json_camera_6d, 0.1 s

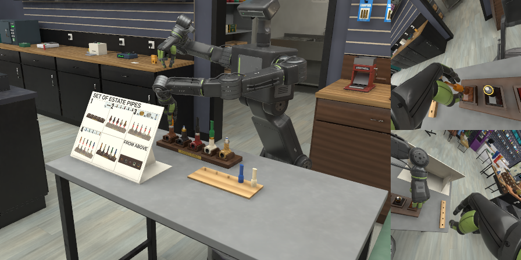R -134 -316 1747, 0 94 34, -83 19 -53, 6, tips 15 32 124, 15 62 125, 7 44 74, -10 40 66, -21 39 59. L -112 -43 1678, -1 93 35, -16 35 -92, 27, tips 15 -26 124, 24 -67 125, 6 -67 125, -10 -41 65, -22 -39 58. Base. Camera 642, 1 -94 -34
{"right": {"position": [-0.134, -0.316, 1.747], "rotation": [0.557, 0.283, -0.781, -0.831, 0.185, -0.525], "gripper": 0.006, "thumb": [0.015, 0.032, 0.124], "index": [0.015, 0.062, 0.125], "middle": [0.007, 0.044, 0.074], "ring": [-0.010, 0.040, 0.066], "little": [-0.021, 0.039, 0.059]}, "left": {"position": [-0.112, -0.043, 1.678], "rotation": [0.987, 0.062, -0.148, -0.160, 0.349, -0.923], "gripper": 0.027, "thumb": [0.015, -0.026, 0.124], "index": [0.024, -0.067, 0.125], "middle": [0.006, -0.067, 0.125], "ring": [-0.010, -0.041, 0.065], "little": [-0.022, -0.039, 0.058]}, "base": [0.000, 0.000, 0.000]}

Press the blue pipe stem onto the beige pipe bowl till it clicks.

{"right": {"position": [-0.134, -0.316, 1.747], "rotation": [0.557, 0.283, -0.781, -0.831, 0.184, -0.526], "gripper": 0.006, "thumb": [0.015, 0.031, 0.124], "index": [0.015, 0.062, 0.126], "middle": [0.007, 0.044, 0.074], "ring": [-0.010, 0.040, 0.066], "little": [-0.021, 0.040, 0.059]}, "left": {"position": [-0.112, -0.063, 1.670], "rotation": [0.987, 0.062, -0.148, -0.160, 0.349, -0.923], "gripper": 0.033, "thumb": [0.015, -0.023, 0.124], "index": [0.024, -0.070, 0.125], "middle": [0.006, -0.071, 0.125], "ring": [-0.010, -0.040, 0.066], "little": [-0.021, -0.040, 0.058]}, "base": [0.000, 0.000, 0.000]}
